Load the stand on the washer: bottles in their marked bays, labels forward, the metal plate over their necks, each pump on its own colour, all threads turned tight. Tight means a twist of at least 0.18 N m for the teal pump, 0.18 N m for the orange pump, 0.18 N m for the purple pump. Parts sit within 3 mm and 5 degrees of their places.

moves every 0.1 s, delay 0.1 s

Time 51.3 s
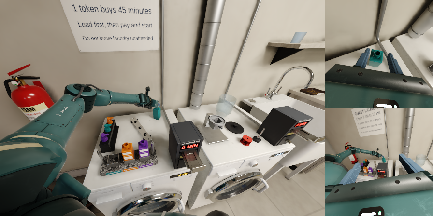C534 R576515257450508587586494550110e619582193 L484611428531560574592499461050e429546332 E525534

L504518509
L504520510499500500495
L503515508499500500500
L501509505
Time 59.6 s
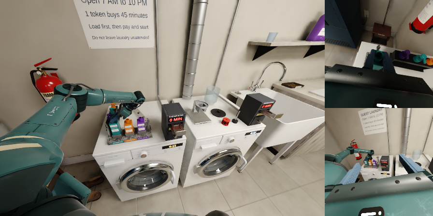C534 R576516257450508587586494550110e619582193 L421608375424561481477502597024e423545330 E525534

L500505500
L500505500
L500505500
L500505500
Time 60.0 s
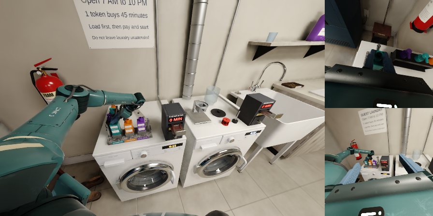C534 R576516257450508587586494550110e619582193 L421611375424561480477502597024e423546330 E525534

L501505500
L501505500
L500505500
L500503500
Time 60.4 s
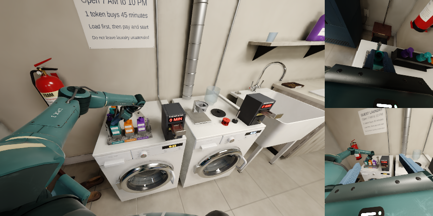C534 R576516257450508587586494550110e619582193 L421613375423561481477502597024e424547330 E525534

hold
hold
L500500500
hold
hold
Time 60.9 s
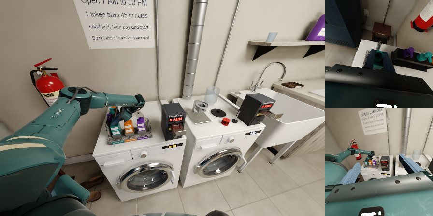C534 R576516257450508587586494550110e619582193 L421614375423561481477502597024e424548331 E525534

hold
L500500500500500500511
hold
hold
hold
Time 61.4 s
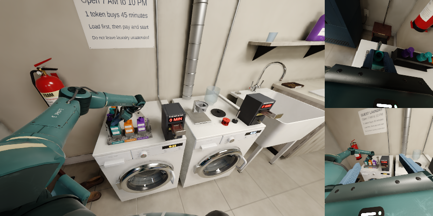C534 R576516257450508587586494550110e619582193 L421614375423561481477502597032e424548330 E525534

hold
hold
L503490501500500500532
L506481502
L506478502
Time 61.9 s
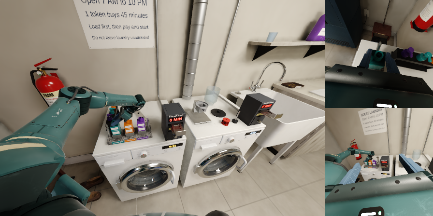C534 R576516257450508587586494550110e619582193 L422612375423561481477502597043e424547330 E525534

L505481501
L503489501
hold
L500500500
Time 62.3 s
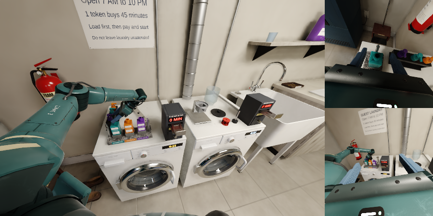C534 R576516257450508587586494550110e619582193 L424604375423561481477502597067e424544331 E525534

hold
hold
B505504500
B513510500
B523518500
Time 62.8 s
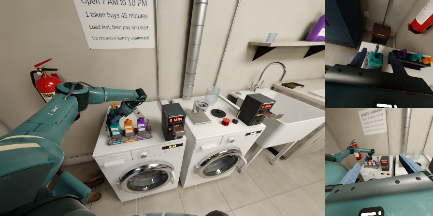C534 R576516257450508587586494550110e619582193 L424604376423561481477501597067e424544331 E525534

B530524500
B536529499
B540532499
B541533499
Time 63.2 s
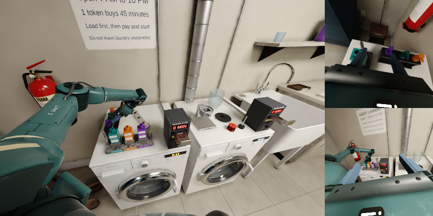C534 R576516257450508587586494550110e620582190 L424604375423561481477502597067e425544328 E525534

B540531500
B536528500
B531525500
B524519499
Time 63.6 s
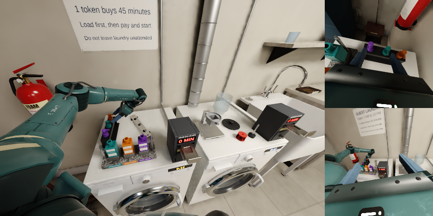C534 R576516257450508587586494550110e620582190 L424605375423561480477502597067e425544328 E525534

B515512500
B506505500
hold
hold
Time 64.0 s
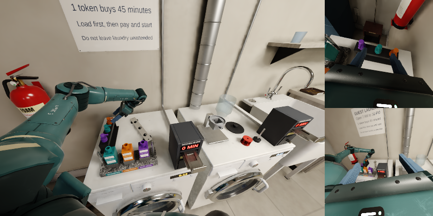C534 R576516257450508587586494550110e619582193 L424605375423561480477502597067e424544330 E525534

hold
hold
hold
hold
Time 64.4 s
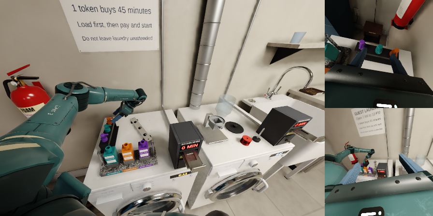C534 R576516257450508587586494550110e619582193 L424605375423561481477502597067e424544330 E525534

L507507506500506500500
L515516513500513499500
L522525520500523499500
L525530524501532499500
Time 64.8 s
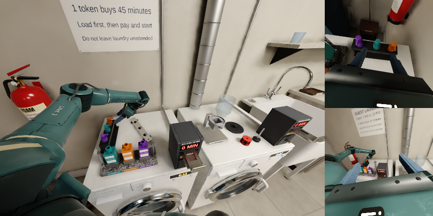C534 R576516257450508587586494550110e619582193 L428609379422562491490502599067e427545331 E525534

L526529524501536498500
L525526523500536498500
L524525522499536498500
L525526521499536498500
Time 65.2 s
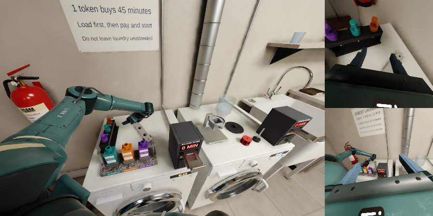C534 R576516257450508587586494550110e619582193 L439621390430563532542501591067e428548332 E525534

L527527520499532498500
L526526518500526499500e506507501
L520521514500517499500
L513514509500510499500
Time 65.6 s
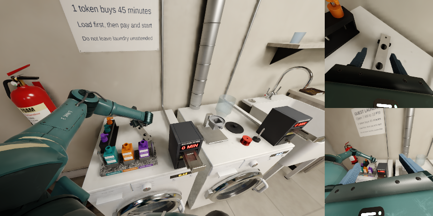C534 R576516257450508587586494550110e619582193 L450633398451565558577501564067e429551332 E525534

L507507505
L502503502500502500500
L501501501
L500500500
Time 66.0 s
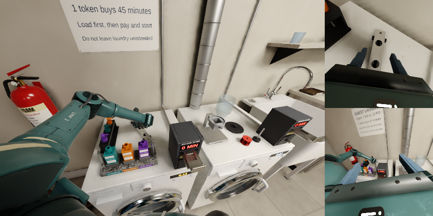C534 R576516257450508587586494550110e619582193 L452635400455565561581500559067e431553332 E525534

hold
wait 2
L498506502500499500496
L495512504500499499492
L493518506
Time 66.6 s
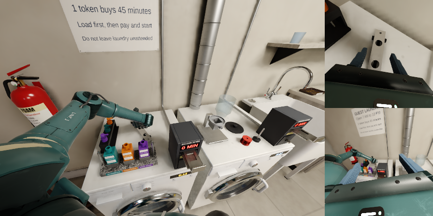C534 R576516257450508587586494550110e619582193 L452636401455565561580500560067e431553332 E525534

L492520507500500500496
L494516506
L497510504500499500500
hold
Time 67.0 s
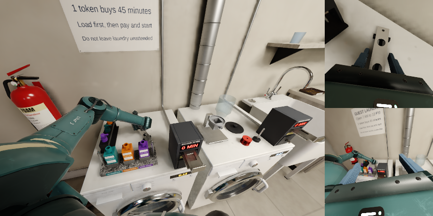C534 R576516257450508587586494550110e619582193 L449644403455566560580500560055e433558331 E525534

hold
hold
L499500500500500500474
hold
